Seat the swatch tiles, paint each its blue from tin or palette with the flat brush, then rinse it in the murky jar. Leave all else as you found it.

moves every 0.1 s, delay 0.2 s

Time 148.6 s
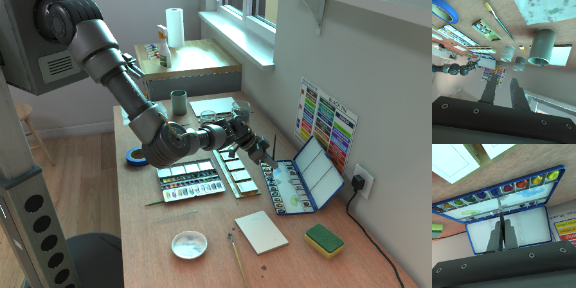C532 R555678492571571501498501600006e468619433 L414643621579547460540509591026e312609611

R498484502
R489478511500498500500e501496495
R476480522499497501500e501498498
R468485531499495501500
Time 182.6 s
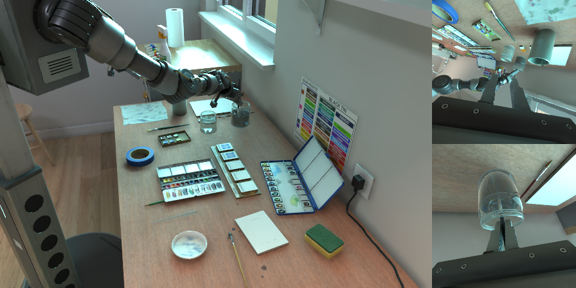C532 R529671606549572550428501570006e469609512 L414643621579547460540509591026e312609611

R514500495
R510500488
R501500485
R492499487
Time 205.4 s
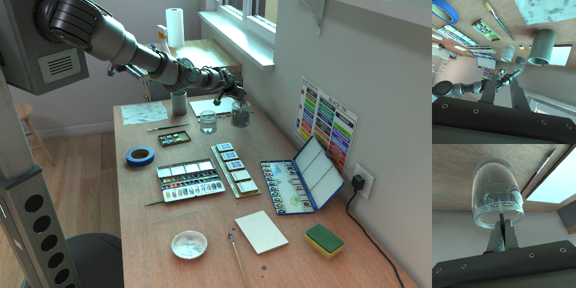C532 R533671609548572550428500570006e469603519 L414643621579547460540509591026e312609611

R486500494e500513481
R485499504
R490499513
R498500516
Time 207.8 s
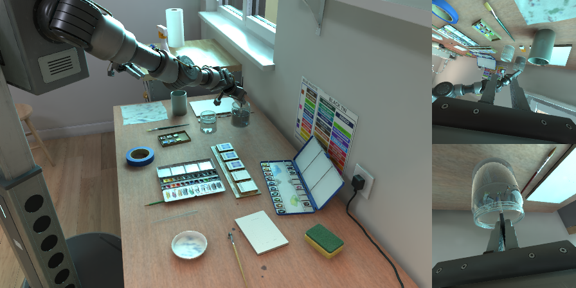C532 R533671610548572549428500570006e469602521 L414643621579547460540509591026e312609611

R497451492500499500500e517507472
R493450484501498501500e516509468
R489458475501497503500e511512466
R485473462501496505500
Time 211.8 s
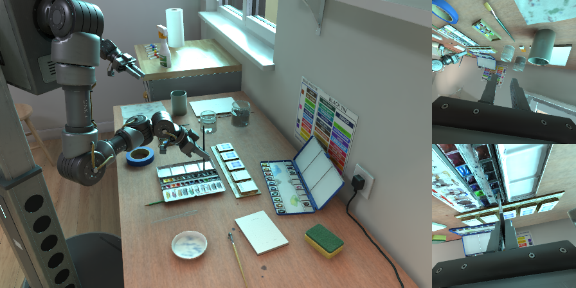C532 R493677504566572520472500596006e407638438 L414643621579547460540509591026e312609611

R501501495
R501501495
R501501498
R499501502
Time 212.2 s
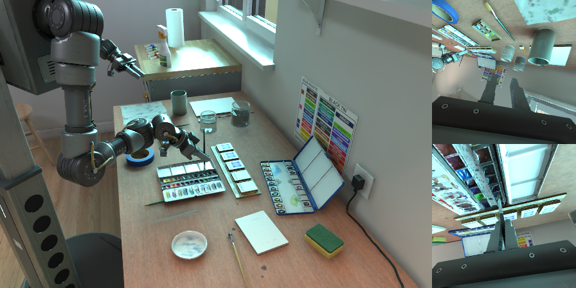C532 R493678503567572520472500596006e408638436 L414643621579547460540509591026e312609611

R498501505
R498501506
R499501503
R500501498
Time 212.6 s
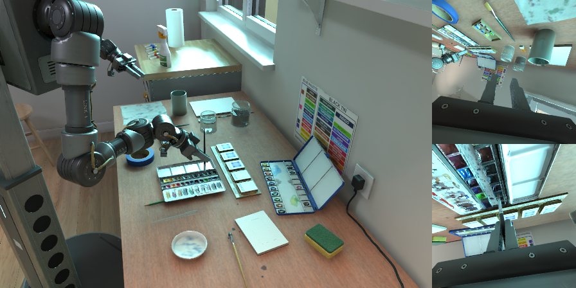C532 R493678503567572520472500596006e407638437 L414643621579547460540509591026e312609611

R501501494
R502501494
R501501498
R499501503
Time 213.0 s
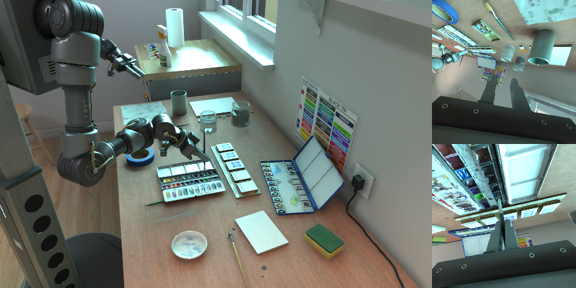C532 R493678503567572520472500596006e408638436 L414643621579547460540509591026e312609611

R498501506
R498501506
R499501502500500500500
R500501497e503499495
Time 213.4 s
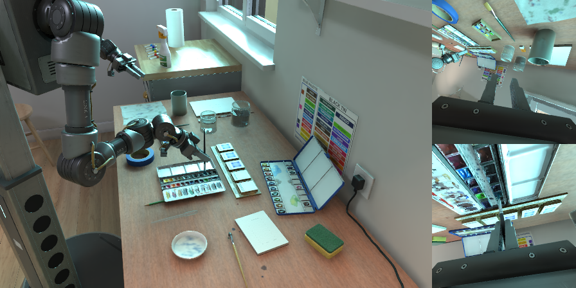C532 R493678503567572520472500596006e407638437 L414643621579547460540509591026e312609611

R501501494
R502501493
hold
hold
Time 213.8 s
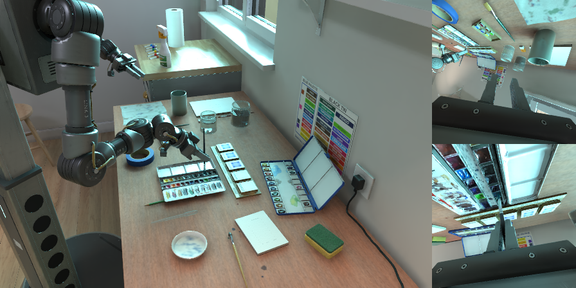C532 R493678503567572520472500596006e408638436 L414643621579547460540509591026e312609611

hold
R501492500
R503483499
R517478499499499501500
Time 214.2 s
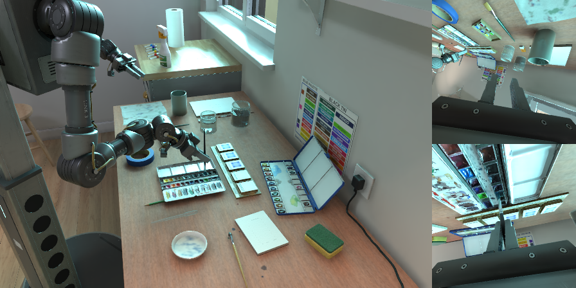C532 R493678502567572520472500596006e408638435 L414643621579547460540509591026e312609611

R531479498499498501500
R540484498499497501500e544493483
R541491498500495501500e544489479
R542497497500493501500e541487479
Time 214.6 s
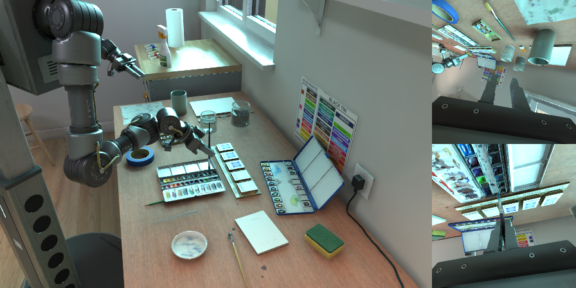C532 R500671502566573520470501596006e415638435 L414643621579547460540509591026e312609611

R541502494501491500500e534489487
R537505493502491499500e526491493
R528506494502493499500
R518503497501495499500
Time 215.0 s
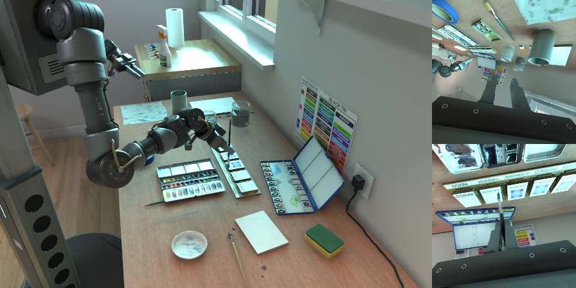C532 R515668500564573524464501593006e432633427 L414643621579547460540509591026e312609611

R508501498
hold
hold
hold
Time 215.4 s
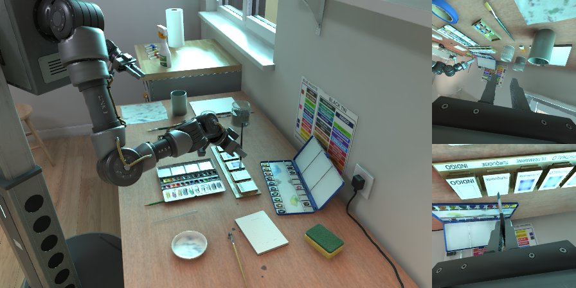C532 R526670498563572531456500590006e437631426 L414643621579547460540509591026e312609611

hold
hold
hold
hold
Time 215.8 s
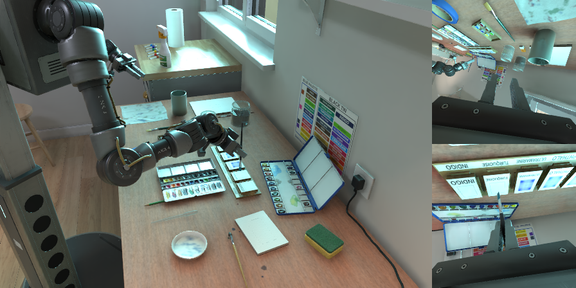C532 R526670498563572531456500590006e437631426 L414643621579547460540509591026e312609611

hold
R497504504500500501500
R494508507500500503500
R493510509500500503500
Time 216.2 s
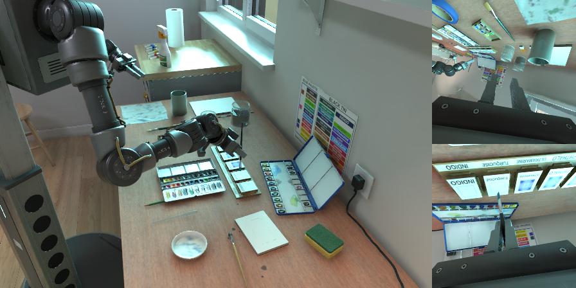C532 R526670498563572531456500590006e437631426 L414643621579547460540509591026e312609611

R494511508501500503500
R496510505
R499508501
R502505493
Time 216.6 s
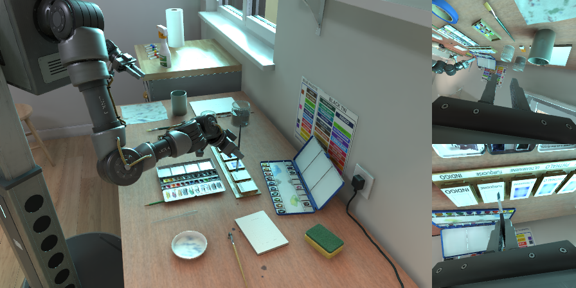C532 R523674501560574531456498590006e436633429 L414643621579547460540509591026e312609611

R504503485
R507503478
R508503478
R504503493
